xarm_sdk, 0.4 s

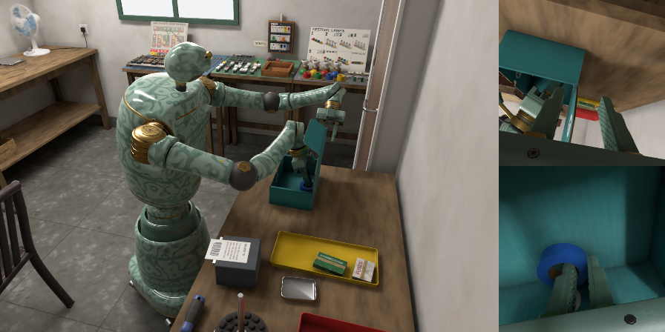R 606 9 26, 33 -3 -94, 4 100 -1, 14. L 652 181 125, -5 -75 -66, 100 -4 -3, 40. Base. Camera 663 -1121 794, -21 82 -53, 97 24 0
right.set_servo_cartesian([605.9, 9.1, 25.7, -179.1, 19.3, 178.0])
right.set_gripper_position(110)
left.set_servo_cartesian([651.9, 180.9, 125.0, -177.6, 48.4, 89.5])
left.set_gripper_position(311)
base.move(0.0, 0.0, 0.0)

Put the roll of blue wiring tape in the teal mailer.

right.set_servo_cartesian([606.3, 8.3, 25.3, -179.3, 19.4, 178.0])
right.set_gripper_position(210)
left.set_servo_cartesian([651.9, 180.7, 125.0, -177.6, 48.4, 89.5])
base.move(-0.1, 0.0, 0.0)
